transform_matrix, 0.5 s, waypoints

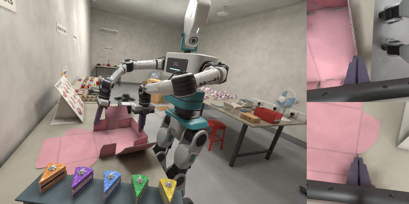R 592 -131 807, 24 0 -97, -1 -100 -1, 2. L 356 35 810, 1 -1 -100, -100 2 -1, 2. Base. Camera 713 723 1236, -50 -82 -29, -87 48 13
right matrix: 0.970 -0.014 0.242 0.592 -0.015 -1.000 0.002 -0.131 0.242 -0.006 -0.970 0.807; gripper: 0.002
left matrix: -0.015 -1.000 0.012 0.356 -1.000 0.015 -0.006 0.035 0.006 -0.013 -1.000 0.810; gripper: 0.002
base: 0.000 0.000 0.000

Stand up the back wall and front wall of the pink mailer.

right matrix: 0.970 -0.021 0.242 0.561 -0.021 -1.000 -0.004 -0.130 0.242 -0.001 -0.970 0.827; gripper: 0.003
left matrix: -0.009 -1.000 0.001 0.355 -1.000 0.009 -0.003 0.036 0.003 -0.001 -1.000 0.807; gripper: 0.000
